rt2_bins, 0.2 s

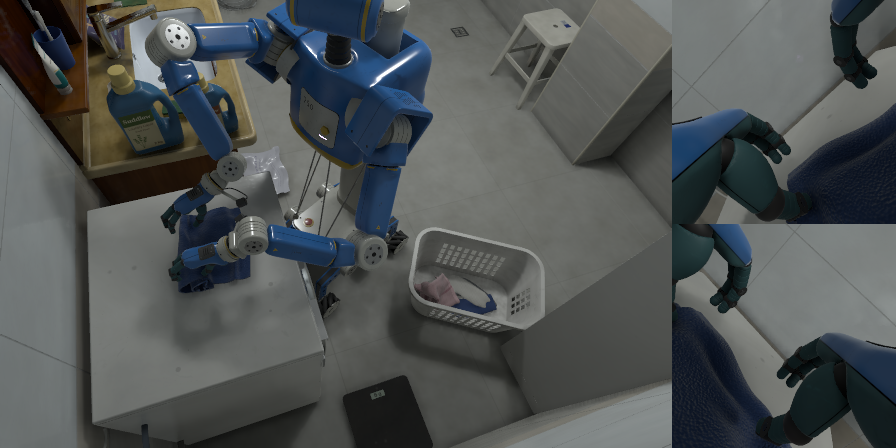R 602 -24 908, 40 -9 -91, 89 -19 41, 51, tips 15 14 124, 21 80 126, 4 80 125. L 667 107 907, 36 -18 -91, -82 40 -41, 50, tips 15 -14 124, 21 -80 125, 4 -79 125. Base. Camera 738 655 1909, -38 -34 -86, -72 70 4

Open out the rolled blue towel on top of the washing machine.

0 128 128 130 128 128 128 122 128 128 128 128 128 128 128 128 128 127 128 130 128 128 128 121 128 128 128 128 128 128 128 128 128 128 128 128
